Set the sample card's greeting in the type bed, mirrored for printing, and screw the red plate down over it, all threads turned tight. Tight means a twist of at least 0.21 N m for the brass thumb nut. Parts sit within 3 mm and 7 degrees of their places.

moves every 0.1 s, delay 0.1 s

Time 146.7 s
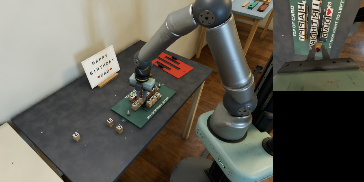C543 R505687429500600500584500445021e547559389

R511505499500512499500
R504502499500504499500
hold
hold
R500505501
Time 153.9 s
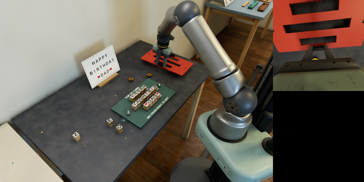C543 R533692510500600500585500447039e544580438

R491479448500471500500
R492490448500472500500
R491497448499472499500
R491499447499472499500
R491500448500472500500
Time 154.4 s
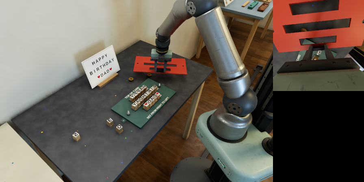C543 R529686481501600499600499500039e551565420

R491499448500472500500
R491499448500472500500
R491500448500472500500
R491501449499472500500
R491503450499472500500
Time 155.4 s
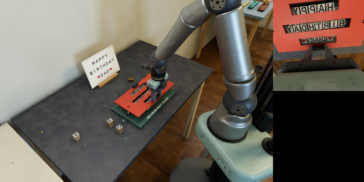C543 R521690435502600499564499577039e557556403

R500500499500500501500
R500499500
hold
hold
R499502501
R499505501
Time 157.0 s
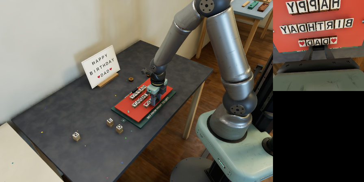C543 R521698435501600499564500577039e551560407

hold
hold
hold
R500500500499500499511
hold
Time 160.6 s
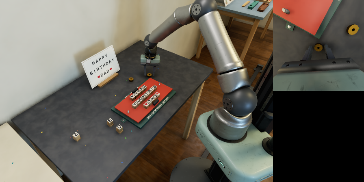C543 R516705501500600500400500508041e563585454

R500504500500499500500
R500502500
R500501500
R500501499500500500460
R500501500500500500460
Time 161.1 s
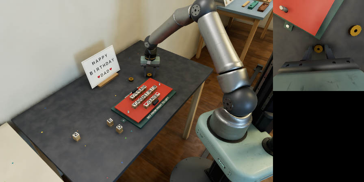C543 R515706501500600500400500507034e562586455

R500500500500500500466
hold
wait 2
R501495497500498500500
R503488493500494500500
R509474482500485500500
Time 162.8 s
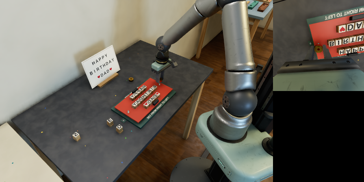C543 R529692473500600500429500430029e580567440

hold
R500501500
R500503500
R501506499
R501507499
R500506500
R500506501
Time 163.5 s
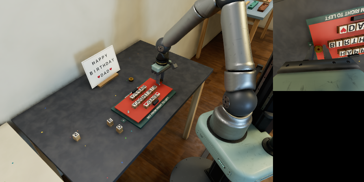C543 R529695473500600500429500430029e579568442

R500505500
R500504500
R500503500
R500502500
R500502500
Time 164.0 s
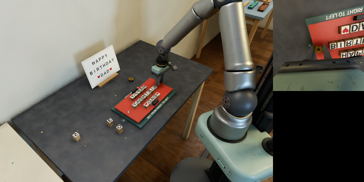C543 R529697473501600500429500430029e578569443

hold
hold
R500500500
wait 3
R500500500500512500500
R500501500500526500500
R500501500500541500500
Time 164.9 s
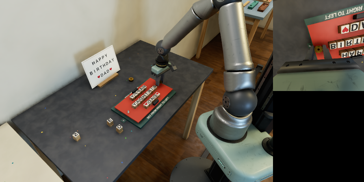C543 R529697473500600500420500440029e577568442

R501501500500552500500
R501501500500556500500
R501501501500557499500
R501501501500558499500
R502501501500558499500
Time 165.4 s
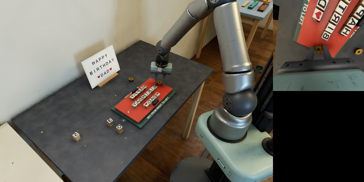C543 R528697473500600499406500535029e568566436

R502501500500557499500
R502501500500557499500
R502501500500558499500
R503501500500558499500
R503501500500557499500
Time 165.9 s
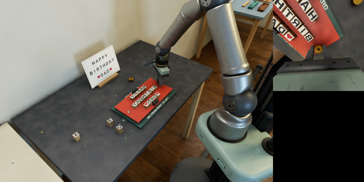C543 R528697473499600500489500599029e560565430

R503501499500557498500
R503501499499558499500
R503501499499558499500
R502501498499557499500
R502501498500557499500
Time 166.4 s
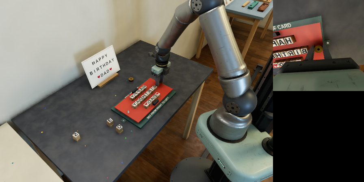C543 R528698473500600500583500555029e551566423

R502501498500557499500
R502501498499558499500
R501501498499558499500
R501501498500557499500
R501501498500557500500
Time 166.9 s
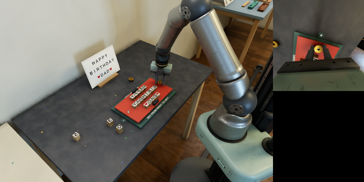C543 R529698473500600500587500451029e541569417

R501501498499557500500
R500501498499557499500
R500501499500558499500
R500501499500557499500
R500501499500557500500e483511489
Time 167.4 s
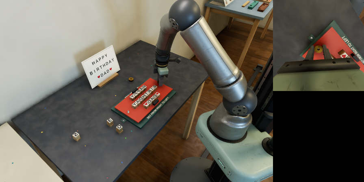C543 R529698473500600500495500400029e530575409

R500501499500557500500
R500501500500555500500
R500501500500545499500
R500501500500533499500
R500501500500518500500
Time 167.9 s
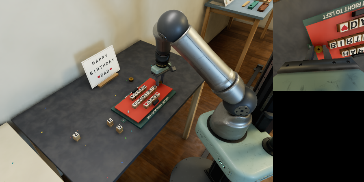C543 R529698473500600499415500447029e522581404

hold
hold
R501501500500500500510
R501501500500500500509
hold
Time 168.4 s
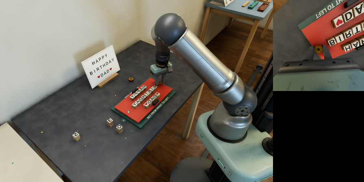C543 R529698473500600499410500456039e522581404

hold
R500500500500497500500
R500500500500487500500
R500500500500475500500
R500500500500461500500
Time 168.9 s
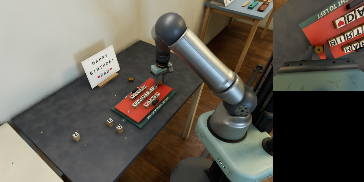C543 R529698473500600499417500444038e524580405

R500500500500449500500
R500499500500444500500
R500499500500443500500
R500500500500443500500
R500500501499443500500
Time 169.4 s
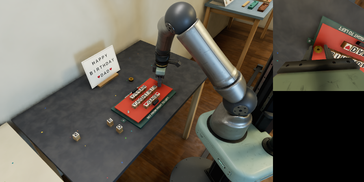C543 R529698473501600500502500400038e533573411

R500500500499443500500
R500500500499443501500
R500500500500443501500
R500500500500443500500
R500500500500443500500
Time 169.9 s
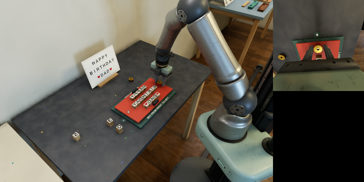C543 R529698473500600500590500456038e543568418

R500500500499443500500
R500500500499443500500
R500500500500444500500
R500500500500444500500
R500500500499443500500
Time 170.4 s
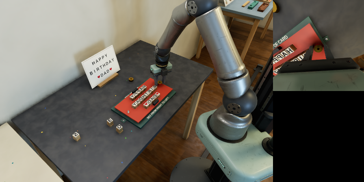C543 R529698473501600500581499559038e552566425

R500500500499443500500
R500500500500443501500
R500500500500443501500
R500500500500443500500
R500500500500444500500
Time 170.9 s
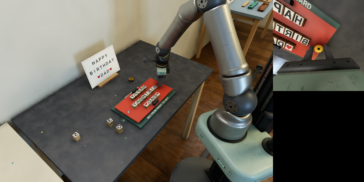C543 R529698473500600500484500599038e561566431

R500500500499444500500
R501500500499443500500
R500500500500443500500
R500500500500443500500
R500500500500443500500
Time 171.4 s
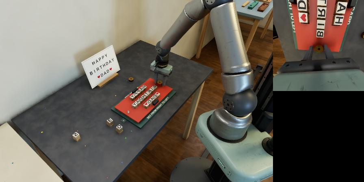C543 R529698473501600500405501531038e569567437

R500500500499444501500
R500500499499445501500
R500500500500455500500
R500500500500468500485
R500501500500484500500
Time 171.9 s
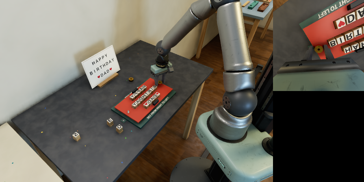C543 R529698473501600500420501440038e577569442

R500500500500495500500
hold
R500500500500503500493
R500500500500513500504
R500500500500525500500
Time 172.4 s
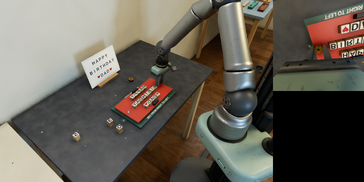C543 R529698473501600500424500435029e577569442

R500500500500540500500
R501501500500552500500
R501501501500556500500
R501500501500557499500
R501500501500557499500
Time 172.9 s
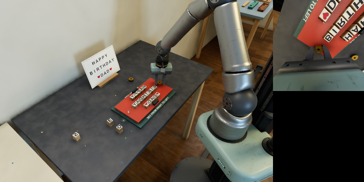C543 R529698473500600499401500517029e569567437

R502500500501557499500
R502500500501557499500
R502500500500557499500
R502500500500557499500
R502500500500557499500
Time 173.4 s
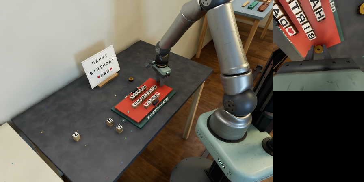C543 R528698473500600500470500595029e560566430

R502500499500557499500
R502500499500557499500
R502500499500557500500
R501500500500557500504
R501500500500557499500
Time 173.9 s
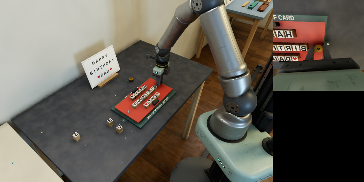C543 R529698473500600500571500571028e552566424

R501500500500557499500e486503491
R501500500500558500500
R501500500500557500500
R501500500500557499500
R501500500500557499500
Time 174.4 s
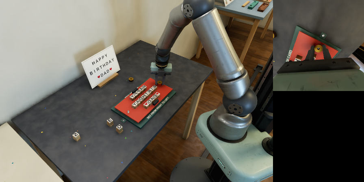C543 R529698473500600499595500470027e543568418

R502501500500557499500
R502501500500557499500
R502501500500557499500
R502501500500557499500
R502501499500557499500
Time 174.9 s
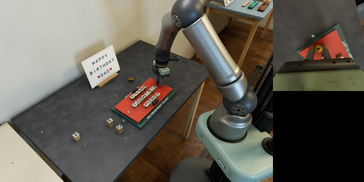C543 R528698473500600500517500401027e533573411

R502501499500557499500
R502501499500557499500
R502501499500555499500
R502501499499545499500
R502500498499532499500
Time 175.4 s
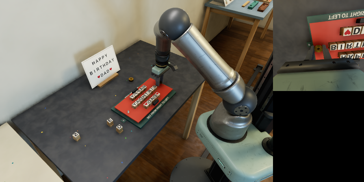C543 R528698473500600500422500437027e523580405

R502500498500517499500
hold
hold
R500500500500500500500
hold
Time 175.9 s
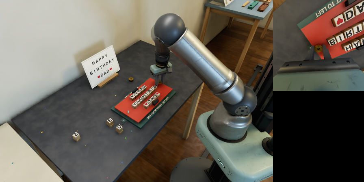C543 R528698473500600501410500456027e522581404

hold
hold
R501500499500499500511
hold
R501500500500500500500
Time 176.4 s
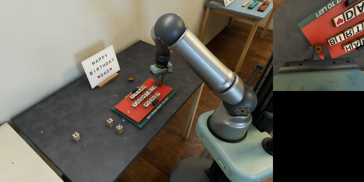C543 R529698473500600501410500456038e522581404

R500500500
R500500500500499500500
R500500499499489499500
R501501499499477499500
R501501499499462500500
R500500500500449500500
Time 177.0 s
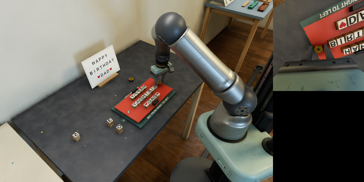C543 R529698473501600500424500435038e525579406

R500499500500443500500
R500499500500442500500
R500500500499442500500
R500500500499442500500
R500500500500441501500
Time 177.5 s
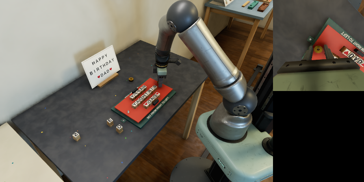C543 R529698473501600499523499403038e535572413

R500500500500441501500
R500500500499442500500
R500500500499442500500
R500500500500442500500
R500500500500442500500
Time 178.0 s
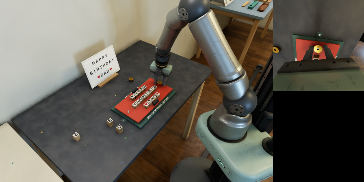C543 R529698473501600499598499478038e545568420

R500500500499442500500
R500499500499442500500
R500500500500441501500
R500500500500441501500
R501500500500442500500
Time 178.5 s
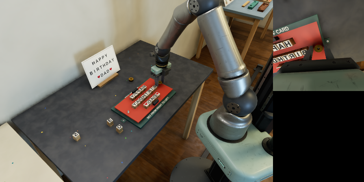C543 R529698473500600500562500579038e554566427

R500500500500442500500
R500500500499442500500
R500500500499442500500
R500500500500442500500
R500500500500442500500
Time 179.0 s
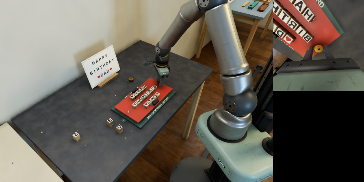C543 R529698473501600499456501590038e563566433

R500500500500442500500
R500500500499441501500
R500500500499442501500
R500500500500443500500
R500500500500452500500
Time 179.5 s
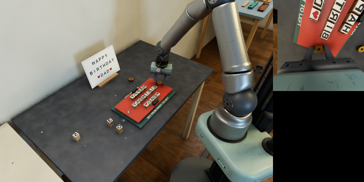C543 R529698473500600499400500500038e572567439

R500500500500464500485
R500500500500480500500
R501501500500493500500
hold
R501501500500501500495
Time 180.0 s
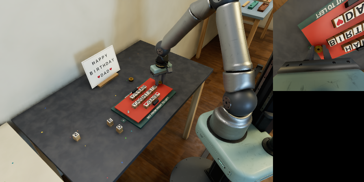C543 R529698473500600500411500455027e575568441

R501501500500511500500
R501501500500524500500
R501501500500539500500
R501501500500552500500
R501501500500558499500
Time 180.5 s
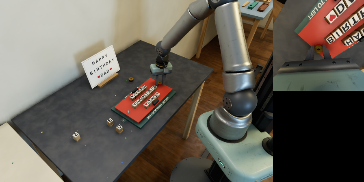C543 R529698473500600500400500497027e570567438

R501501500500559499500
R502501500500560499500
R502501500500560499500
R502501500500560499500
R502501500500560499500
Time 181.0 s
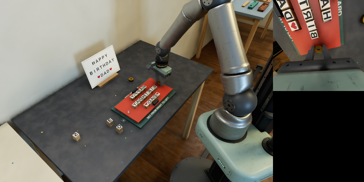C543 R528698473500600500453500589027e561566432

R502501499500560499500
R502501499500560499500
R502501499500560499500
R502501499500560499500
R502501499499559499500
